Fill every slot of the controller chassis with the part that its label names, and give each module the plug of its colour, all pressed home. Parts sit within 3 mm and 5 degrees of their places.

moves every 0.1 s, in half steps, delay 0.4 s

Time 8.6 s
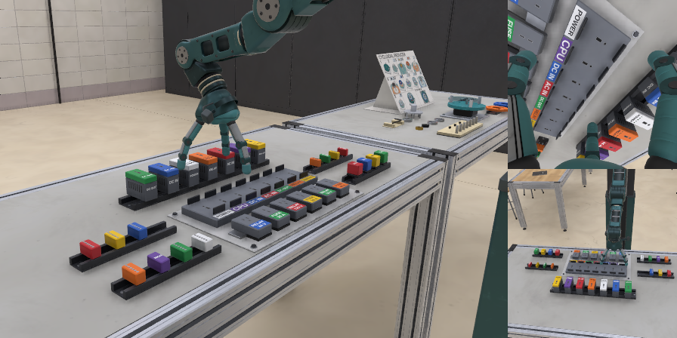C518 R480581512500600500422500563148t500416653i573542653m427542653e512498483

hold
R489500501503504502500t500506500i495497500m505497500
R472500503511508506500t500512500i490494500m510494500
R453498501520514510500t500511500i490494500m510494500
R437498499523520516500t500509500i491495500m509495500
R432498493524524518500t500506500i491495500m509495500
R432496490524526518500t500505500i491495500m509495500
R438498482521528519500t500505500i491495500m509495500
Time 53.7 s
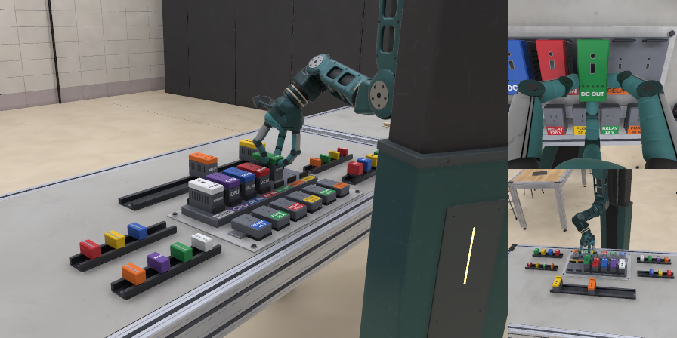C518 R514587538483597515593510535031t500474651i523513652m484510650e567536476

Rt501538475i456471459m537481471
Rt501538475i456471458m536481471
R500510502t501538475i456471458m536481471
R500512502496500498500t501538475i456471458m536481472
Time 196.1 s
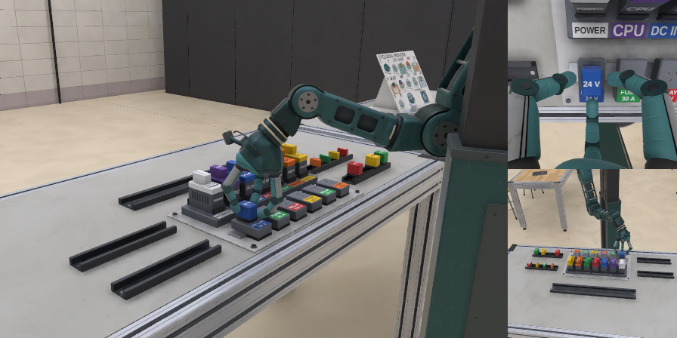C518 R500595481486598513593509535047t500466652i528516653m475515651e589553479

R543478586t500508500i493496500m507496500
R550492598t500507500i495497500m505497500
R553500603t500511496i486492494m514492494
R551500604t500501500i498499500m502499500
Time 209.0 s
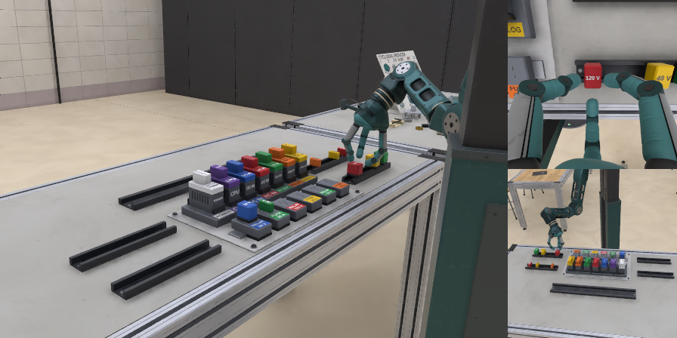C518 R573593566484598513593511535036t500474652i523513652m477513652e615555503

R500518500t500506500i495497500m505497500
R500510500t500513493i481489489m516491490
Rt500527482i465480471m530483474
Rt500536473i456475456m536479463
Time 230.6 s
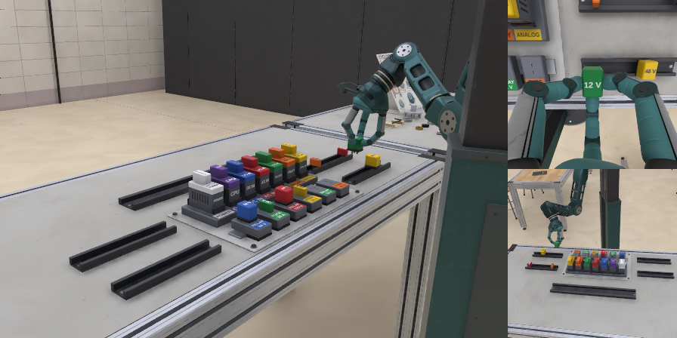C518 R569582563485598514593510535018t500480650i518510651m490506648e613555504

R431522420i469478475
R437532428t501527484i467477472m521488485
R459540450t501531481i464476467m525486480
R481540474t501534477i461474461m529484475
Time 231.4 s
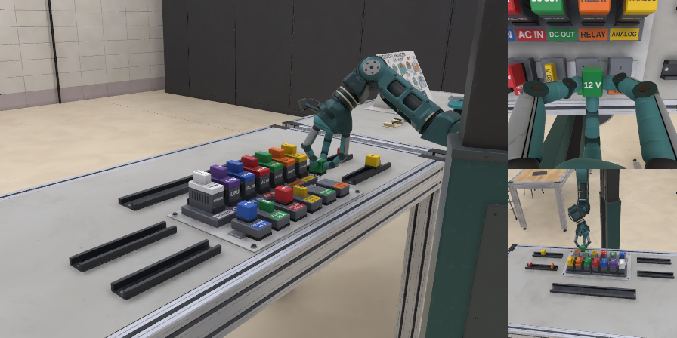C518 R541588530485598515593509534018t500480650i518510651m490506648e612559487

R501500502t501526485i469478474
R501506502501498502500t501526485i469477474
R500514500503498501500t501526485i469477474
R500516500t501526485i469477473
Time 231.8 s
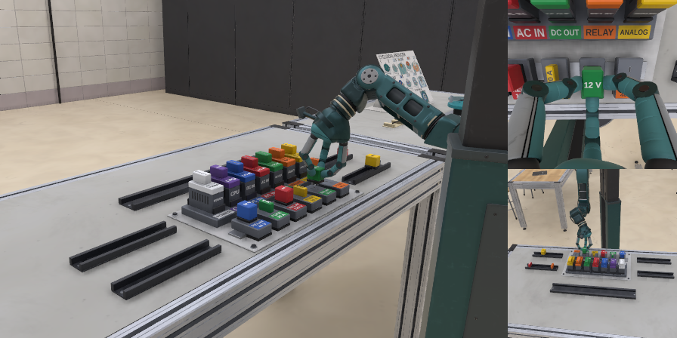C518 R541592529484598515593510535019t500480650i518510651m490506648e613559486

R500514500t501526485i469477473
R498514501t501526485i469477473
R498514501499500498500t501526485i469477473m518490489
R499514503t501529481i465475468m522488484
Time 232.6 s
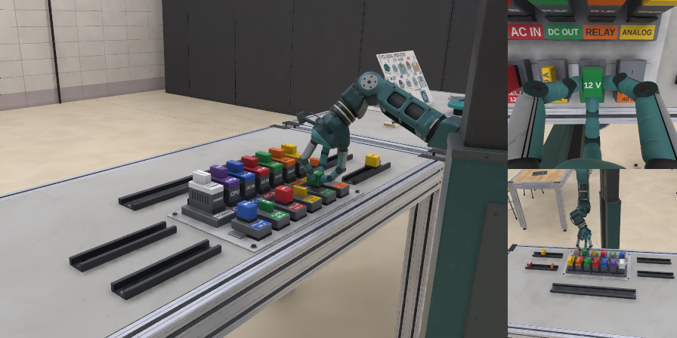C518 R541595529484597516593510536019t500480650i518510651m490506648e614559485

R498518504496500498500t501535475i459472457
R496526505495500496500t501535476i459472457m528484477
R496530505t501535476i460472458
R496534505t500534477i459476462m533481468
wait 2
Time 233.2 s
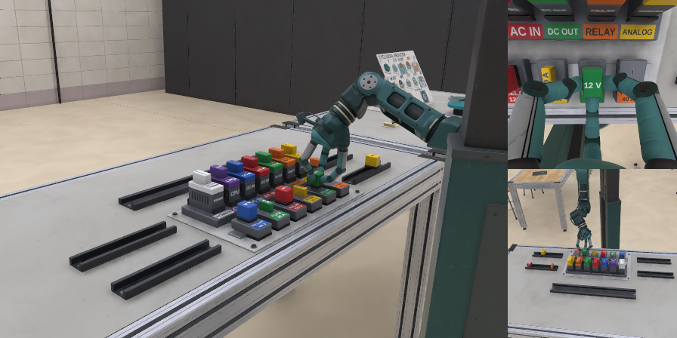C518 R541596530484598515593510535018t500480650i518510650m490506648e613559486

R498516504t500527484i466480474m526485477
R499508503t500510496i487492494m510494494
R498504501t500499500i500500501m500500501
R498502501t500499500i501500500m499501500
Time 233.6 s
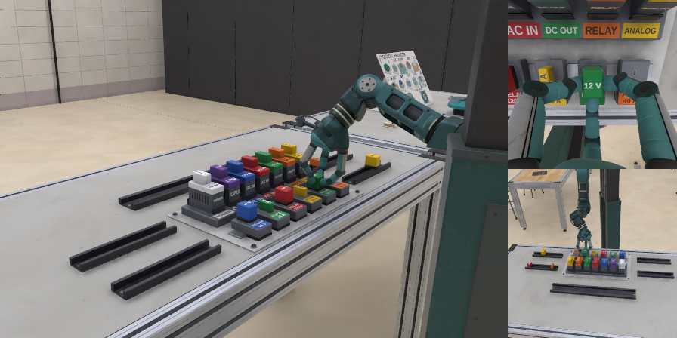C518 R541597529484598514593510535018t500480650i518510650m490506647e613559486

R500500500t500499500i501500500m499501500
Rt500499500i501500500m498501500
R500498500t500494500i504502500m493504501
R500496500t500490501i507504500m487507503
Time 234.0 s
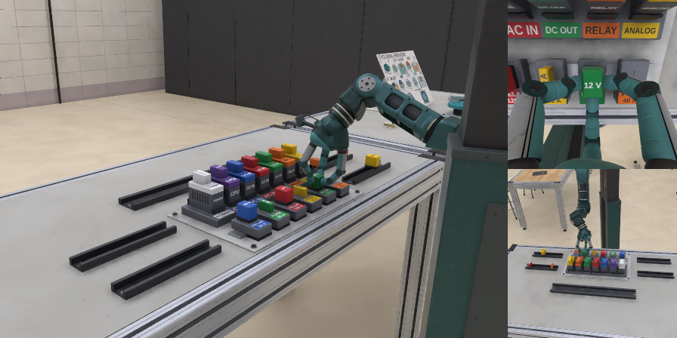C518 R541597529485598514593509535023t500477650i520512651m488507648e613559486

R500490500i507504500m488507503
R502484499t500497501i504503501m491505503
R503468501m495503502
R502456508t500500501
R505460532
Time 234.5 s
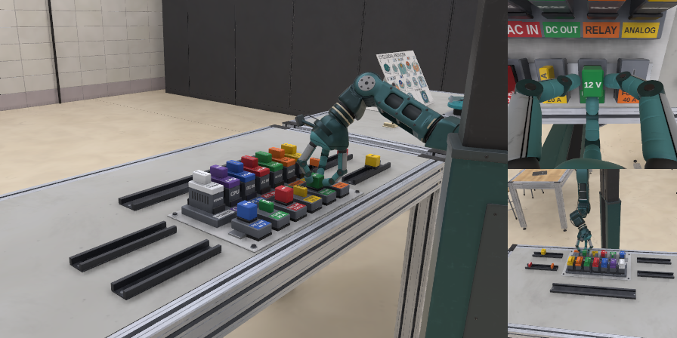C518 R541597529485598514593509535034t500471651i524514651m482510649e613559486

R508474558t500501500i498499500m502499500
R512488588t500507500i493496500m507496500
R514496605t500509500i492496500
R516500616t500510497i487493495m513493495
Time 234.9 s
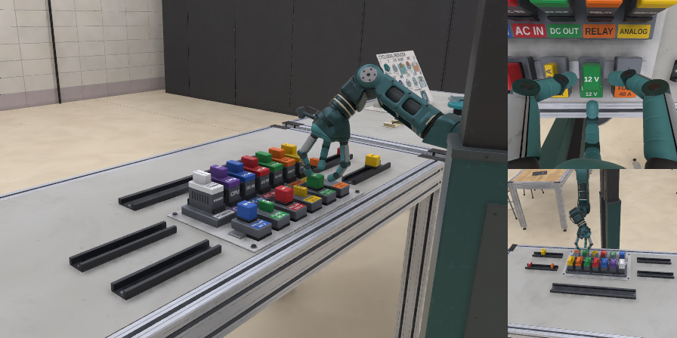C518 R541589531485598514593509535047t500468652i528516652m473516652e611558488

R516502616501500502500t500501500i499499500m501499500
R516504616t500503501i498499501m501499501
R517508613t500513495i485492493m515492493
R517518610500502500500t500500501i500500501m500500501
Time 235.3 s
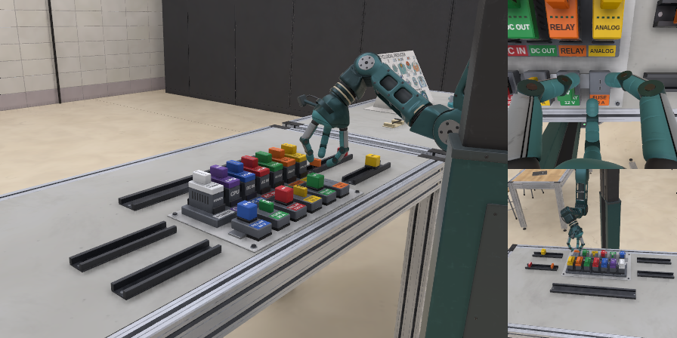C518 R544587549485598513593509535032t500475652i521512652m479512652e605555501

R514528600t500503499i496498499m504498499
R511538570501500502500t500495503i507504504m493504504
R506540538
R503528512
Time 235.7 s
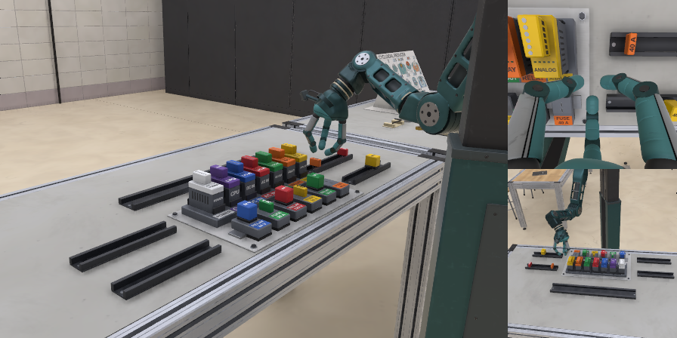C518 R547588570485598513593510535019t500482651i515509651m485509651e603550513

Rm498501501
hold
hold
R501516502
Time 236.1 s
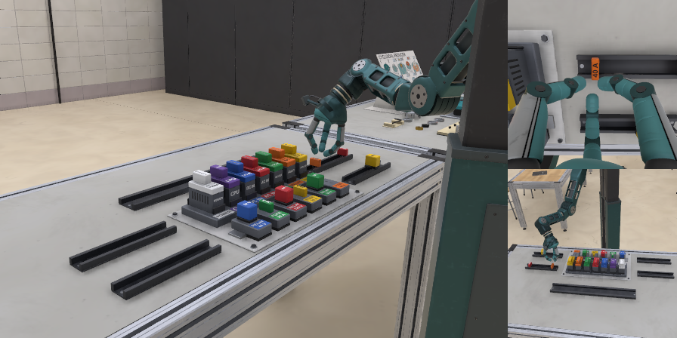C518 R549596586484598513593511535021t500480652i516510652m484509652e601543525

R499530503499502498500t500503500i498499500m503498500
R501534502t500505500i496498500m505497500
R500526500t500505500
R500516500t500505500i496498500m505497500
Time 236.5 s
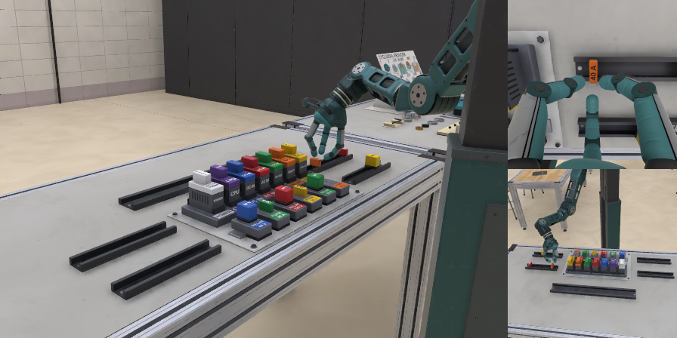C518 R549596586484598513593511535023t500480652i517510652m483510653e601543524

R500508500t500504500i496498500
Rt500506497i492495496m508495495
Rt500520488i475486482m524486481
Rt500529479i464479467m533481468
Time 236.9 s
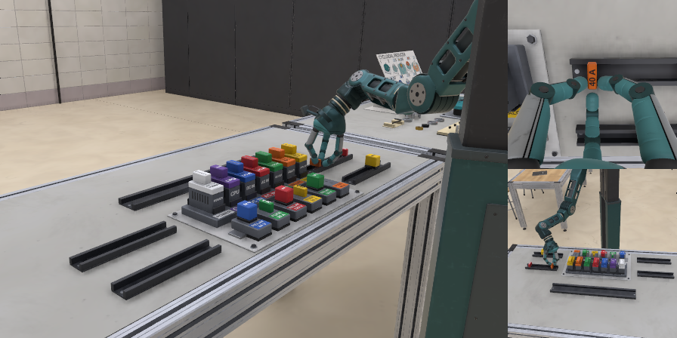C518 R549603587485598513593510534014t500485652i514508652m487507653e601543525

Rt500526482i467481472m525485478
Rt500523485i470483476m521488483
Rt500519488i475485481m516491488
R500496500t500520488i474485481
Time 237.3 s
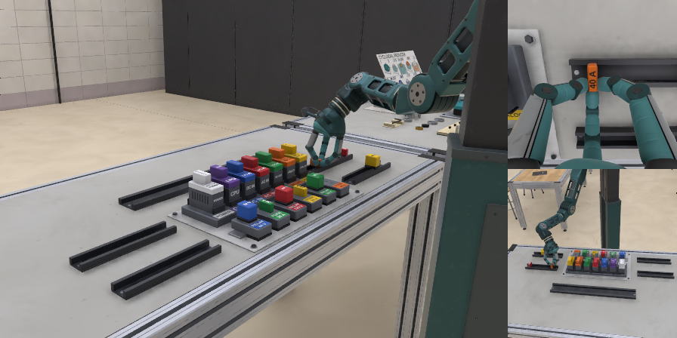C518 R549603587485598513593510534004t500488651i512507651m496502648e601543525

R500482496i474484480m517490487
R501466486i474484480
R503462457503500501500
R505466425
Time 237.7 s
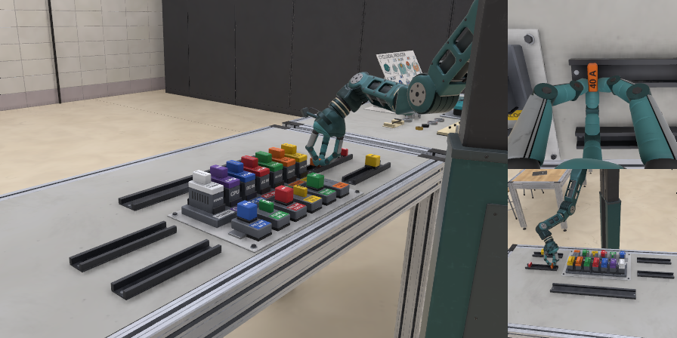C518 R549603587485598513593510534003t500488651i512507651m496502648e601543525

R507476401501500502500t500522486i472483478m518490486
R508484394t500525484i469481474m521488483
R508492389501498502500t500527481i467479470m524486479
R509494391t500528480i466479468m526485477
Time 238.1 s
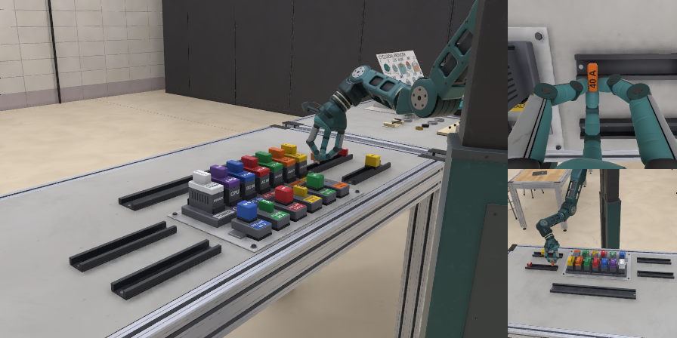C518 R549597581484598514593510534003t500488651i512507651m496502648e603548517

R507496397501500502500i466478468
R507500408i466478467
R505508432t501526482i467479470m523487480
R501514462t501521487i473482478m517491487
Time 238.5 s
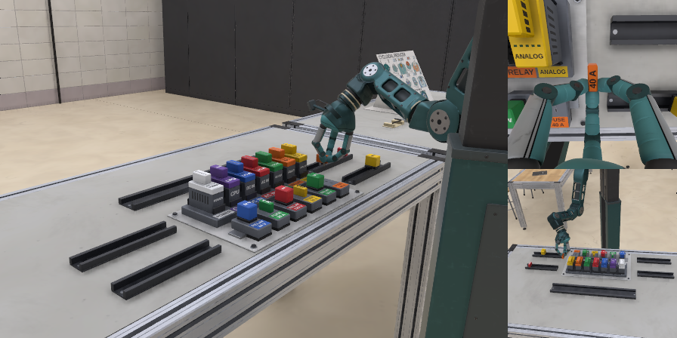C518 R551594559483597515593511535003t500488651i512507651m496502648e610556498

R499512487i474482479m516491488
Rt501521487i474482479
Rt501521487i474482479
R500500500501500502500i474482479
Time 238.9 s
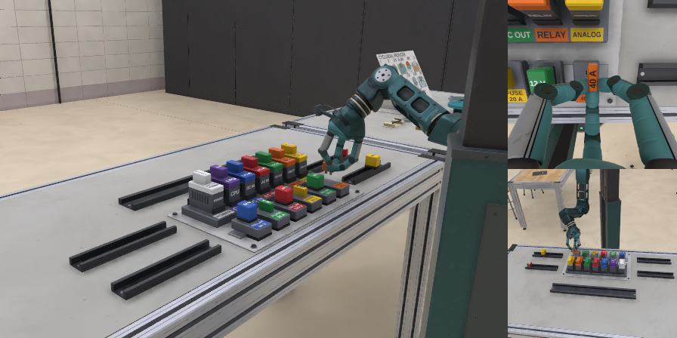C518 R552594543483597516593511535003t500488651i512507651m496502648e615559488

Ri474482479m516491489
Rt501521487i474482479
Rt501521488i474482479m516491489
R500506500497502499500t501521487i474481478m516491488
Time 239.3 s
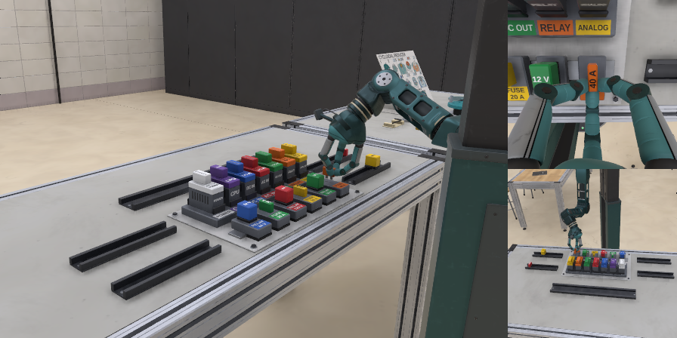C518 R552595541482597516593511535003t500488651i512507651m496502648e616559486

R500512500496504498500t501521487i475481479m516492489
R499514498t501520487i475482479m515492489
R499514498499500498500t501520488i476482480m515492490
R500514500499500498500t501520488i476481480m515492490
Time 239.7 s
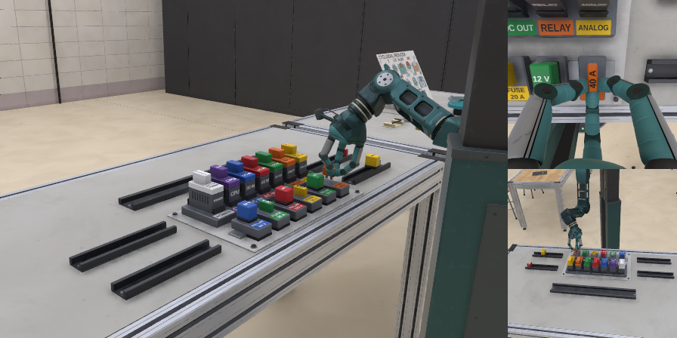C518 R552595541482597516593512535003t500488651i512507651m496502648e616559486

R499514503499500498500t501520488i475481480m515492490
R499512503499500498500t501523485i472480475m518490486
Rt501526483i469478472m521489484
Rt501528480i467477468m524487480
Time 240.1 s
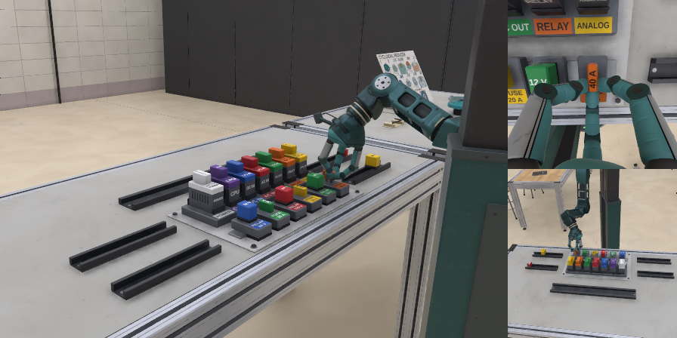C518 R552598541483598515594511533003t500488651i512507651m496502648e616559486

Rt501528480i466477467
R499508503499500498500t501528480i466477467
R498514504494500494500t501529479i466476465m524487479
R496522505491500489500t501529479i465476465m525486479
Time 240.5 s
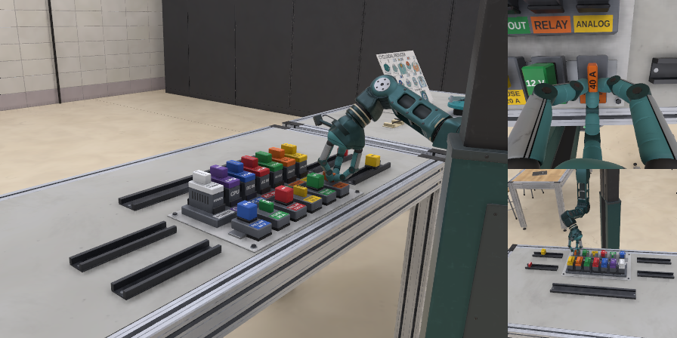C518 R552599541484598515594511533003t500488651i512507651m496502648e616559486

R494526506492500491500t501530478i465476464m525486478
R496526505t501530478i464475463m526486478
Ri463479465m530483469
R497524506t500531477i462478464m531482467
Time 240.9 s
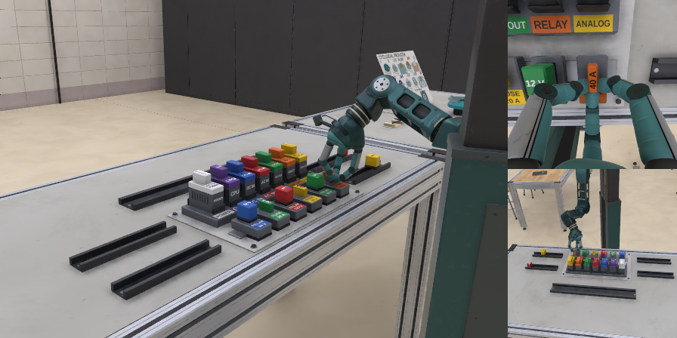C518 R552599541485598513594510533003t500489651i511507651m496502648e615559487

Ri462478463
Rt500532476i461478462m532482466
Rt500525483i468482474m526485476
R498516504t500509495i488493493m510494493
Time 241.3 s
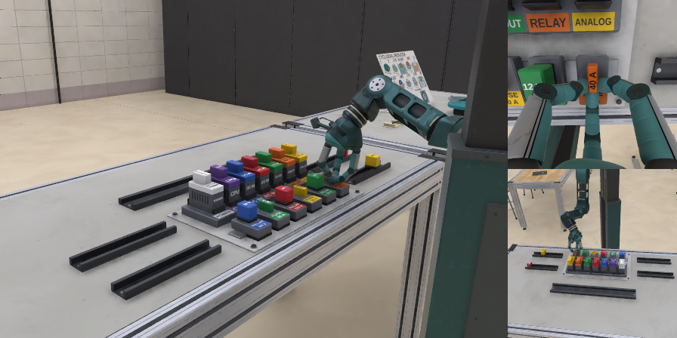C518 R552600541487599511594508533002t500489650i511507650m497502648e614558489

R499508503t500499500i500500501m500500501
R499504503t500499500i501500500m499501500
R498502501t500499500i501501500m498501500
R498498501t500499499i501501499
R500496500t500495500i505503500m493504501
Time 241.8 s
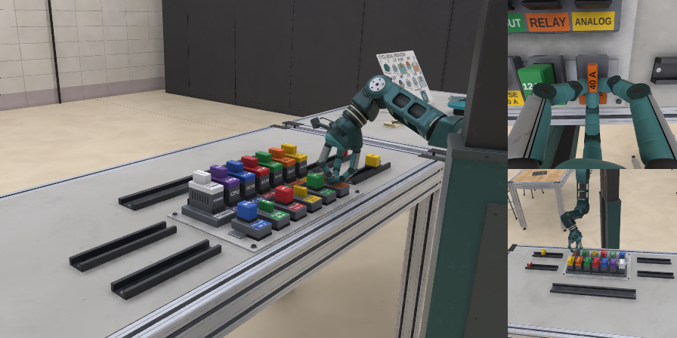C518 R552600541488599511594508533004t500487651i512507651m496502648e614559489

R500496500t500490501i508505501m486508503
R500496500t500490501m486508503
R502492499t500495501i503502501m491505503
R501486497
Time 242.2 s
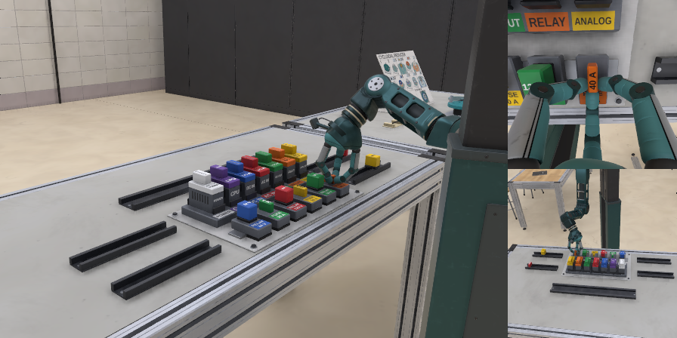C518 R552600541489599510594507533011t500484650i515509651m493504648e614559489

R498474497t500501501
R489458497t500496500i503502500m496503500
R467444491t500491500i509505500m491505500
R445434485t500486500i513507500m487508500
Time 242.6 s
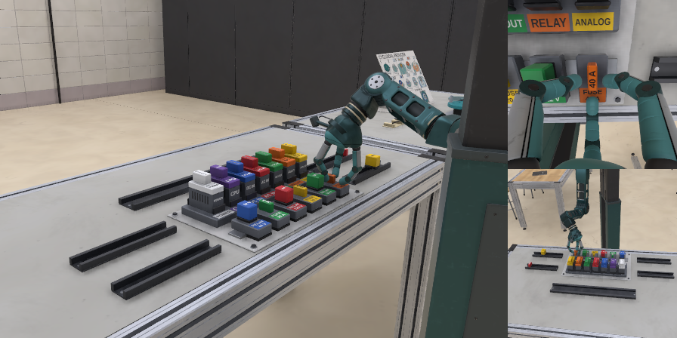C518 R552598541489599510594507533032t500475652i521512652m480512652e614558489

R432430479t500483500i515509500m485509500
R427430478t500483500i516509500m484509500
R425430479t500483500i516509500m484509500
R425428479t500483500i516509500m484509500
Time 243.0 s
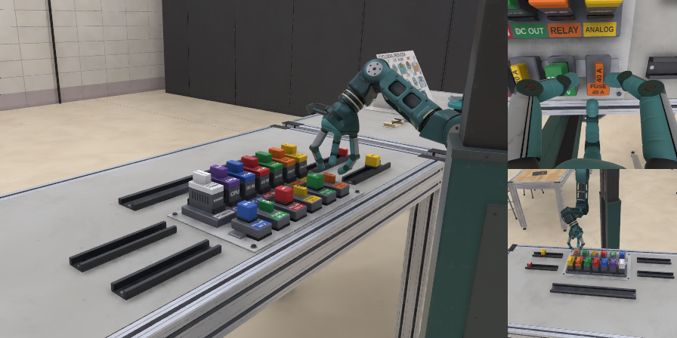C518 R548589539489599510594507533044t500469652i526515652m474515652e611558491

R424428477t500482500i516509500m484509500
R424430477t500482500i516509500m484509500
R424430477t500483500i516509500m484509500
R426430476t500484500i516509500m484509500
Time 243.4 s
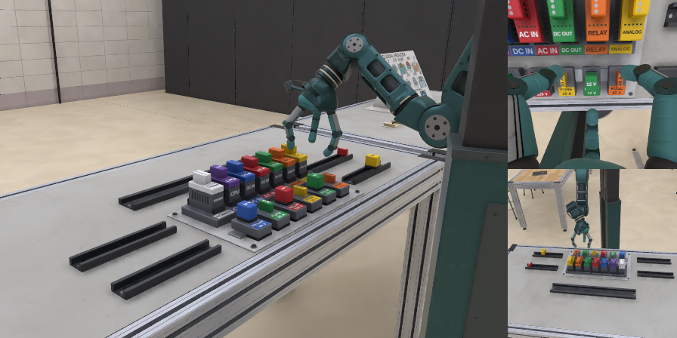C518 R531573534489599510594507533093t500444652i547527653m453527653e596553499

R427432478t500491500
R432440479t500494500
R450452485t500498500
R469466490
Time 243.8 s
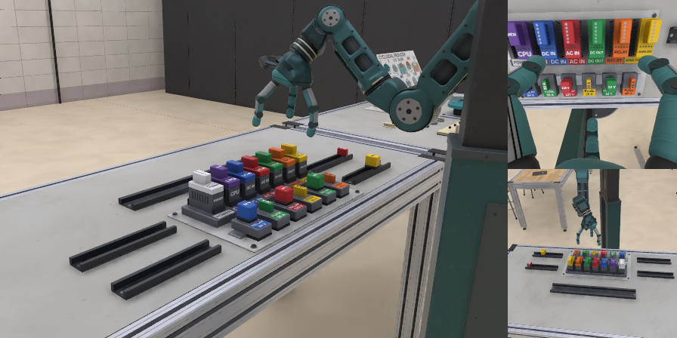C518 R517560530489599510594507533135t500424653i565538653m435538653e585547502

R488482495
R497494499
hold
hold
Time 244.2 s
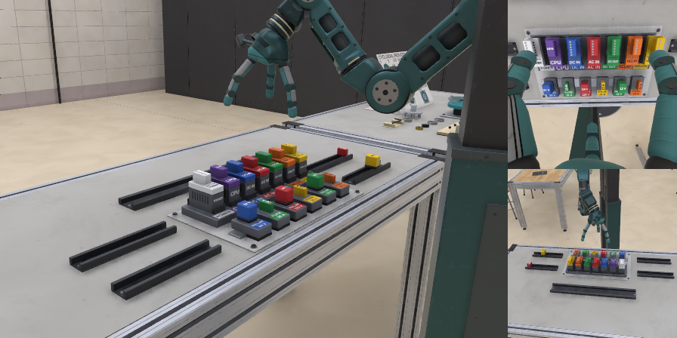C518 R504548526489599510594507533148t500416653i574542653m427542653e570537504

hold
hold
hold
hold
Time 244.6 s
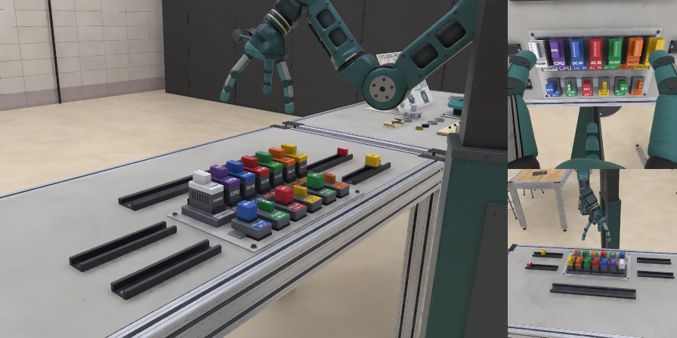C518 R503547526489599510594507533148t500416653i574542653m427542653e569536504

hold
hold
hold
hold
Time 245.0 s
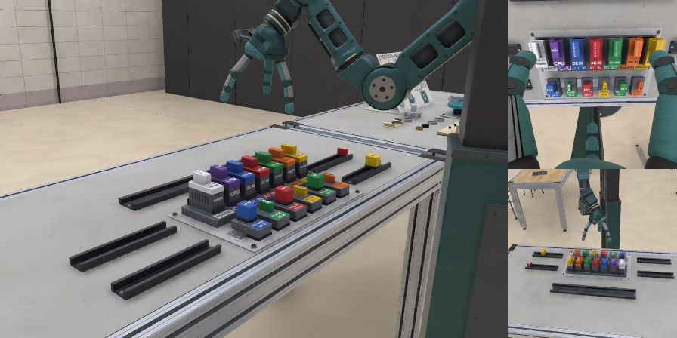C518 R503547526489599510594507533148t500416653i574542653m427542653e569536504

hold
hold
hold
hold
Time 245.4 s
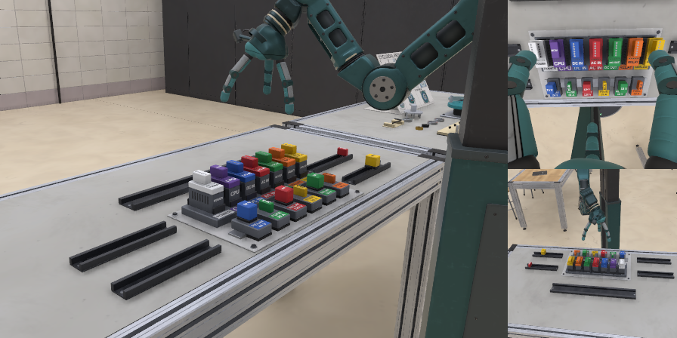C518 R503547526489599510594507533148t500416653i574542653m427542653e569536504

done
